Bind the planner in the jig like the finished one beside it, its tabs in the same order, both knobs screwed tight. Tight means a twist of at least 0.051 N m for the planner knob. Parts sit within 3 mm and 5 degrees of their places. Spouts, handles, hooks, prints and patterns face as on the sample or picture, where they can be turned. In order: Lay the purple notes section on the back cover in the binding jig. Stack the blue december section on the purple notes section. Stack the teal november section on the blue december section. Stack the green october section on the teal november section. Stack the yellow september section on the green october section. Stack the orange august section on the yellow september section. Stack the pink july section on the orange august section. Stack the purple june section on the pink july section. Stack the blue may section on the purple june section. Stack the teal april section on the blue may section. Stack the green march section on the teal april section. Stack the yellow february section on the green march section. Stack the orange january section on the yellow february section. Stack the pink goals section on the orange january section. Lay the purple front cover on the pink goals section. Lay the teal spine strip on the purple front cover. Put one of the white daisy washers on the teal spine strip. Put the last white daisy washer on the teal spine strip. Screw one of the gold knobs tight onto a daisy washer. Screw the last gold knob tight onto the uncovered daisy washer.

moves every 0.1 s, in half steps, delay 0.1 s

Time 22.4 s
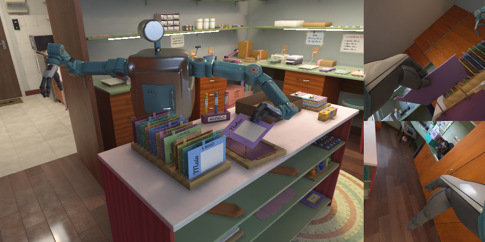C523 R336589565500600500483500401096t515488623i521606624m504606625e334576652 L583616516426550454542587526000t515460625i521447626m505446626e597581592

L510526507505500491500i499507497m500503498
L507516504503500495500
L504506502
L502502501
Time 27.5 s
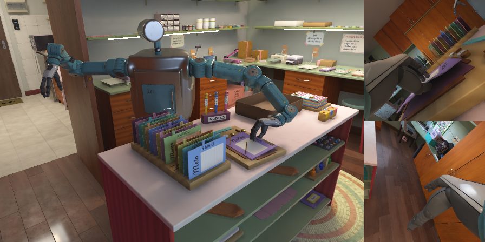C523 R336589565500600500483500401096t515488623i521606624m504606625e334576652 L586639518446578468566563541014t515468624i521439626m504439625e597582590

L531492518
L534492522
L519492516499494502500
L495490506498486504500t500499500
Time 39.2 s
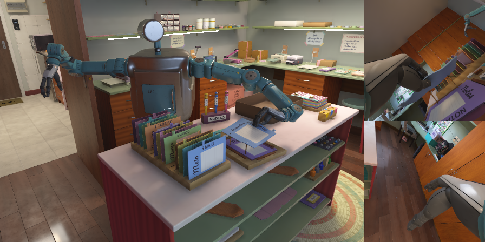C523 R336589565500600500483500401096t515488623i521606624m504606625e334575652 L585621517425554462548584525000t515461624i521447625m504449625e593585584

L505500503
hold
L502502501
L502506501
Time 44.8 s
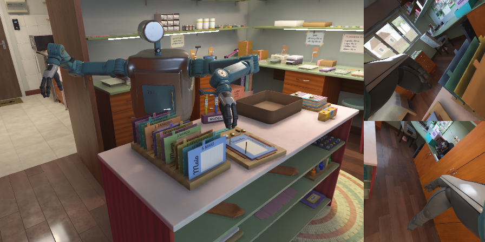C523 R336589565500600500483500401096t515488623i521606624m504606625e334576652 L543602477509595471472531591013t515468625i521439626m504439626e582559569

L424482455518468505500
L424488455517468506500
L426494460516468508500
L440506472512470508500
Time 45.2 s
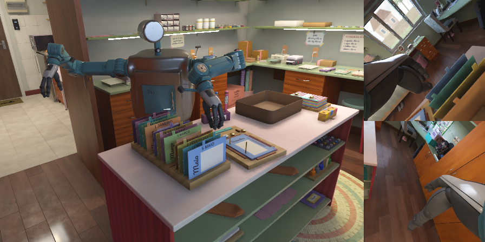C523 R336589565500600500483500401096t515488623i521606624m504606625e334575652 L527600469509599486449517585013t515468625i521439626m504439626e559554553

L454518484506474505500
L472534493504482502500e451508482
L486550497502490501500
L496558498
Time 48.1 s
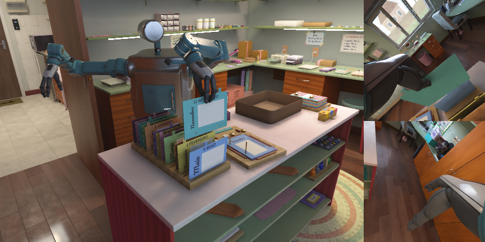C523 R336589565500600500483500401096t515488623i521606624m504606625e334575652 L525570462512598481447522582000t515461624i521448626m505447625e548543553

L540494473479528489500
L542500474478530491500
L544508475478530491500
L548514477477530493500
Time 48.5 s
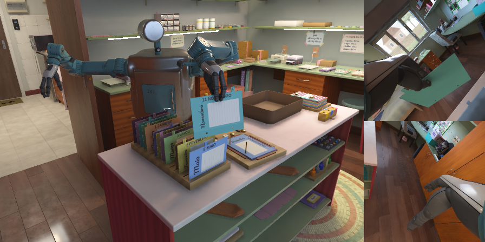C523 R336589565500600500483500401096t515488623i521606624m504606625e334575652 L534569456514592463468539586000t515461624i521448626m505447625e561547557

L547520479476528495500
L547522483475528496500
L546524489475530496500
L546522494474530498500e554536534
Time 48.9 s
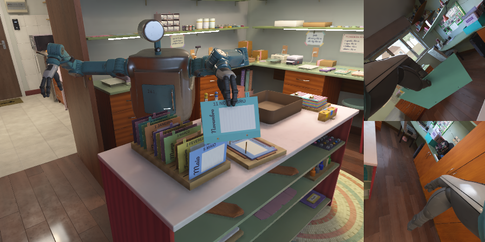C523 R336589565500600500483500401096t515488623i521606624m504606625e334575652 L544573451508583445489555582000t515461624i521448626m505447625e574555563

L545522500475530501500
L544522506475530501500
L543516513477530502500
L539514520478530504500
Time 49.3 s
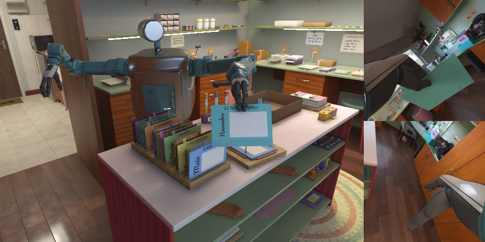C523 R336589565500600500483500401096t515488623i521606624m504606625e334575652 L553577451494571430506570571000t515461624i521448626m505447625e584563571

L537512528478532504500
L537512534479534505500
L534510540483534507500
L532512548485534508500t502488496m500504498
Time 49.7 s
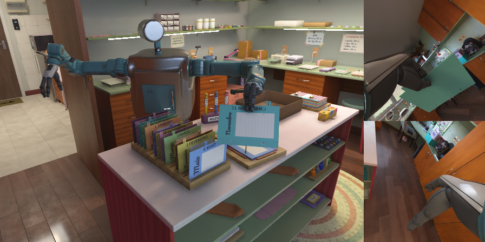C523 R336589565500600500483500401096t515488623i521606624m504606625e334575652 L560579457474559424519580556000t515461624i521448626m505447625e591569578

L531514554486536506500
L531518558487536507500
L530524565489536508500
L530532573492536507500
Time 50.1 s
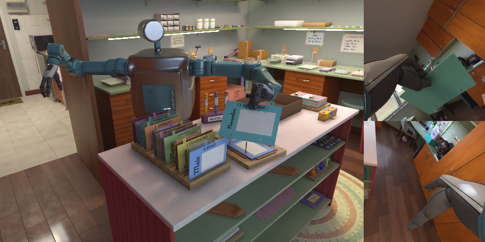C523 R336589565500600500483500401096t515488623i521606624m504606625e334575652 L566582469452550428528587542000t515461624i521448626m504447625e594573583

L529538580493536505500
L528546582495534506500
L527552583497532505500
L526556585498528504500
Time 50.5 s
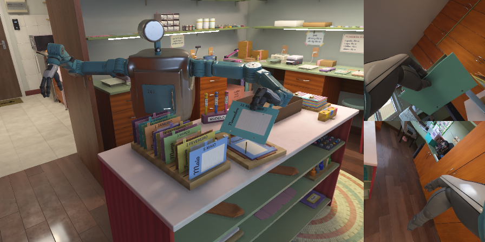C523 R336589565500600500483500401096t515488623i521606624m504606625e334575652 L572591487433544440533590530000t515461624i521448626m504447625e595576586

L524560586499522502500
L522562585499518502500
L522560576500514500500
L520558562501508498500
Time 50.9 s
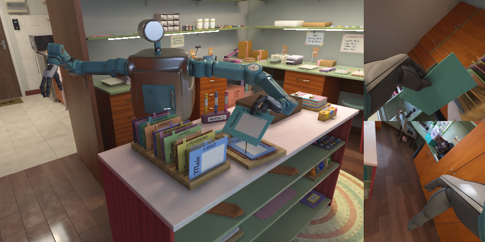C523 R336589566500600500483500401096t515488623i521606624m504606625e334575652 L577604506424543450536590523000t515461624i521448626m504447625e597579591

L517550547504504496500
L518546531506502492500
L518540518508502488500
L517538511508500488500
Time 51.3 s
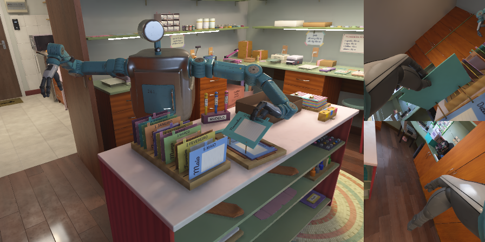C523 R336589566500600500483500401096t515488623i521606624m504606625e334575652 L582614515425547453540588525000t515461624i521448626m504447625e597581593

L513532509505500489500
L509522505504500493500
L505512503504500496500
hold
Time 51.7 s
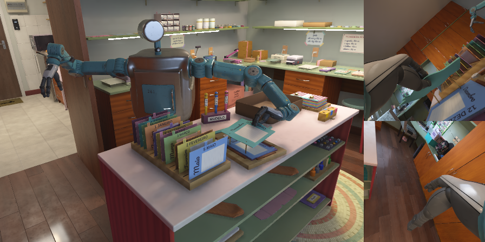C523 R336589566500600500483500401096t515488623i521606624m504606625e334575652 L584621517428554456546584528000t515461624i521448626m504447625e597582592

hold
hold
L501500498498502499500
hold
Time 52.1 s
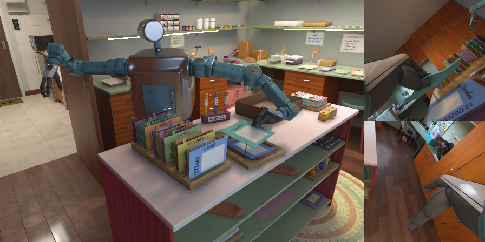C523 R336589566500600500483500401096t515488623i521606624m504606625e334575652 L585621517429555456547584529000t515461624i521448626m504447625e597582591

L500500500500504500500
hold
L503500499
L504500502
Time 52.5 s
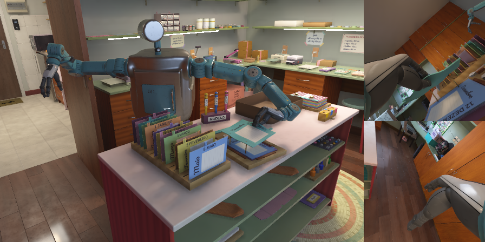C523 R336589565500600500483500401096t515488623i521606624m504606625e334575652 L585621517428555457547584528000t515461624i521448626m504447625e596583590

L504500502
L505500503
hold
L505500503
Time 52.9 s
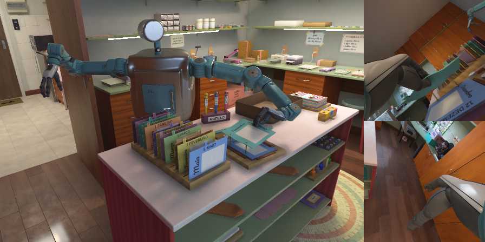C523 R336589565500600500483500401096t515488623i521606624m504606625e334575652 L586621517428555457547584528000t516461624i521448626m504447625e596583590

L504502502
L502506501
L500510500501500498500
L500514500503500495500
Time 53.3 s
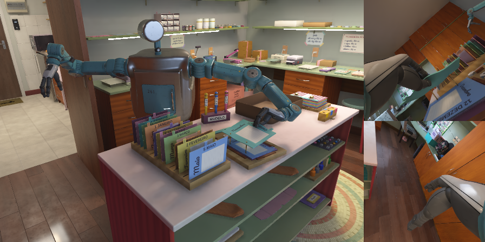C523 R336589565500600500483500401096t515488623i521606624m504606625e334575652 L586623518428556458548583528000t516461624i521448626m504447625e596583589

L500524500508500488500
L496534498512500481500
L495544497514500476500
L495552497515500474500
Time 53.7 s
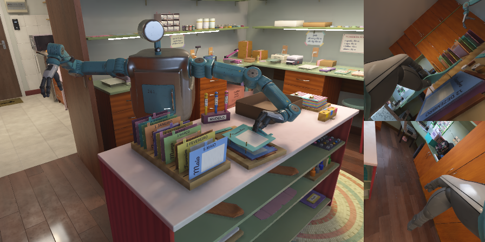C523 R336589565500600500483500401096t515488623i521606624m504606625e334575652 L586630517436567462557574534000t516461624i521448626m504447625e596583590

L496544498513500479500
L496532498509500487500
L498516499504500493500
L500506500502500496500
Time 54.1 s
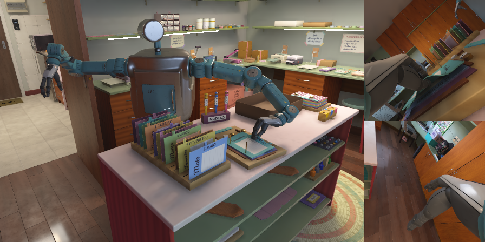C523 R336589565500600500483500401096t515488623i521606624m504606625e334575652 L585637517444576467565565539000t516461624i521448626m504447625e596583589

hold
hold
Lt501494498i500504498m500502499
Lt500499500i500501500m500501500
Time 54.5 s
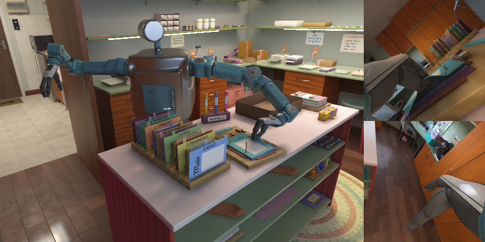C523 R336589565500600500483500401096t515488623i521606624m504606625e334575652 L585637517444576467565565539000t516461625i521448626m504447625e596583589

Lt500501500i500499500m500499500
Lt500501500i500498500m500498500
Lt500501500i500497500m500497500
Lt500502499i500496500m500496500
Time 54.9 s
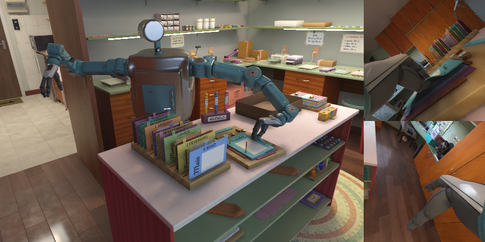C523 R336589565500600500483500401096t515488623i521606624m504606625e334575652 L585637517444576467565565539003t515464625i521446626m504446625e596582589

Lt500505499i500492500m500494500
Lt500505499i500494499
Li500496500
Lt500501500i500499500
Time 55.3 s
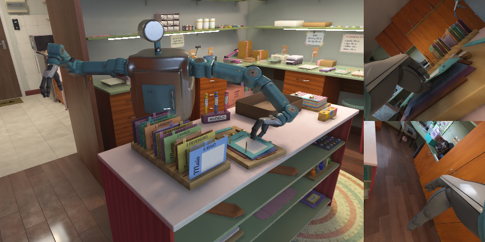C523 R336589565500600500483500401096t515488623i521606624m504606625e334575652 L585637517444576467565565539013t515468624i521439625m504440625e596582589

hold
L500498500
L504498502
L512498506
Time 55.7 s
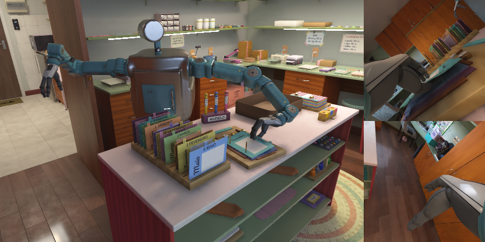C523 R336589565500600500483500401096t515488623i521606624m504606625e334575652 L586637518444576467565565539014t515468624i521439626m504440625e596582590

L524496514
L536494523
L531492523499498502500
L513492513499492502500t500499500
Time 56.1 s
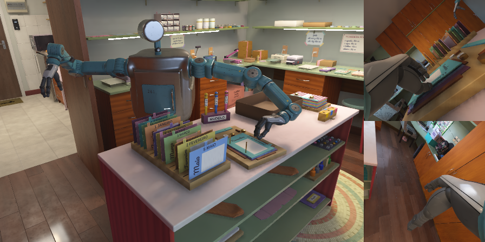C523 R336589565500600500483500401096t515488623i521606624m504606625e334575652 L592636521444576467565565539014t515468624i521439626m504440625e596583590

L491492504498484504500t500498500
L471488499496476504500
L456482494495470506500
Re500498500 L446476491496464504500e517474585
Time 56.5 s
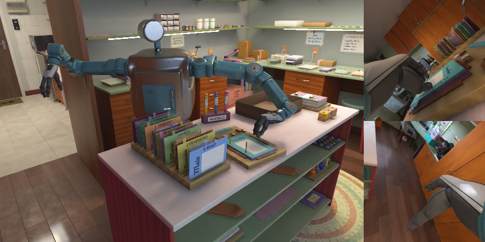C523 R336589566500600500483500401096t515488623i521606624m504606625e334575652 L587633521448573456555568548012t515467624i521439626m504440625e601577603

L438474489496462503500e515482586
L431470485497462501500
Re500508496 L427464481503464499500e503494538
L421460478506464496500e501504547
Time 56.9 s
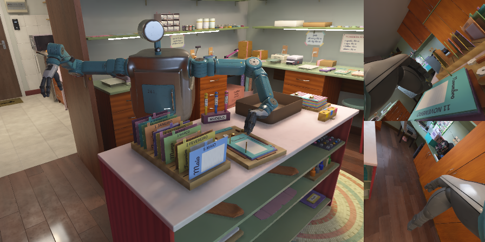C523 R336589566500600500483500401096t515488623i521606624m504606625e334575652 L573627517462572443540569560012t515467624i521439626m504440625e603573618

L423458479510468494500e499522538
L432456484512474495500
L437464484514478494500
L432456479517478493500e496544473
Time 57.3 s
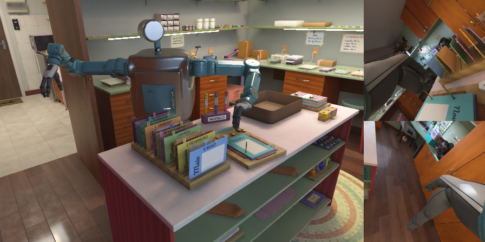C523 R336589565500600500483500401096t515488623i521606624m504606625e334575652 L556617512479580444528560575012t515467624i521439626m504440625e602581623

L427444476519474494500e499508439
L427436476521472493500e499474410
L430434478523474494500
L433434482525476495500
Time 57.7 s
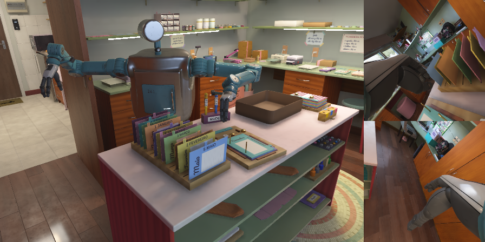C523 R336589565500600500483500401096t515488623i521606624m504606625e334575652 L541604508492589455514546588012t515467624i521439626m504440625e601577606

L431436485527476496500
L430438492529474497500
L431440494528474498500
L431444499525472499500
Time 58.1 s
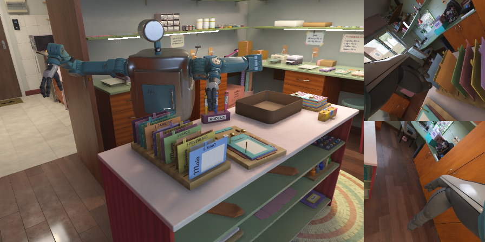C523 R336589565500600500483500401096t515488623i521606624m504606625e334575652 L528592507499596471500529596012t515466624i521439626m504440625e592558582

L429450502522472500500
L427460508521470502500e415422437
L422470512519470503500e409430445
L419486519516468504500e405444449
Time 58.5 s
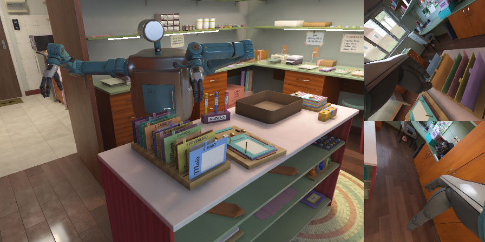C523 R336589565500600500483500401096t515488623i521606624m504606625e334575652 L512584509503599487478513597012t515466624i521439626m504440625e574542568

L415504522513468505500e400448458
L411520525510468503500
L410532526504468502500
L410544528500468500500
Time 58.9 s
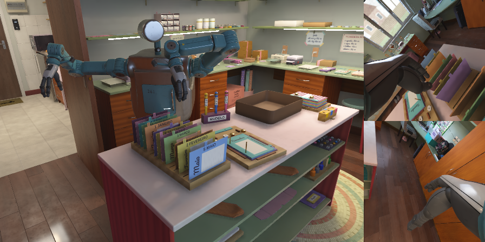C523 R336589566500600500483500401096t515488623i521606624m504606625e334575652 L491588516503600495452505588012t515466624i521439626m504440625e551534559

L414552528496470498500e384500468
L424560526493476496500e394508475
L439564523491482495500e407518480
L461564516493488496500
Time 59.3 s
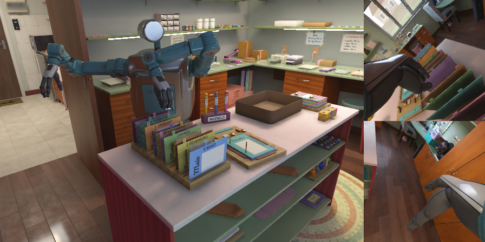C523 R336589565500600500483500401096t515488623i521606624m504606625e334575652 L477600520506599492439510579012t515466624i521439626m504440625e528535553

L480564508496494498500
L494562504
L500558500500500500500
L502544496
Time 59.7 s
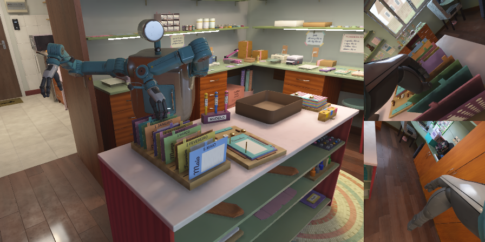C523 R336589565500600500483500401096t515488623i521606624m504606625e334575652 L475613521508599490437512577012t515466624i521439626m504440625e522542550

L503528495
L504514497
L503506499
hold
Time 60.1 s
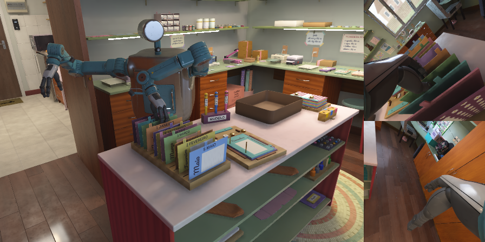C523 R336589565500600500483500401096t515488623i521606624m504606625e334575652 L475617521508599490437512577012t515466624i521439626m504440625e522545549

hold
Lt500499500i500503500m500501500
Lt500496500i500506500m500505500
hold
Lt500496500i500506499m500505500
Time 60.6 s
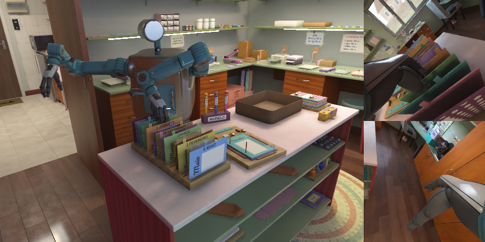C523 R336589565500600500483500401096t515488623i521606624m504606625e334575652 L475617521508599490437512577007t515465624i521443626m504442625e522545549

Lt500496500i500506499m500505500
Lt500496500i500505500m500505500
Lt500499500i500501500m500500499
Lt500495498i500503498m500500499
